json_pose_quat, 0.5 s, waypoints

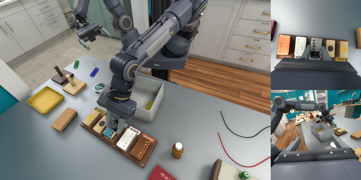R 383 -167 177, 48 86 -15, 86 -50 -10, 110. L 715 65 55, 46 -15 -88, -19 -98 7, 37. Camera 889 276 502, -59 -34 -74, -38 92 -12
{"right": {"position": [0.383, -0.167, 0.177], "rotation": [0.358, -0.674, -0.349, -0.543], "gripper": 0.110}, "left": {"position": [0.715, 0.065, 0.055], "rotation": [0.056, 0.965, -0.087, 0.243], "gripper": 0.037}}

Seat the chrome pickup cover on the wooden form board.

{"right": {"rotation": [0.358, -0.674, -0.349, -0.544]}, "left": {"position": [0.718, 0.062, 0.045], "rotation": [0.022, 0.969, -0.094, 0.226], "gripper": 0.028}}
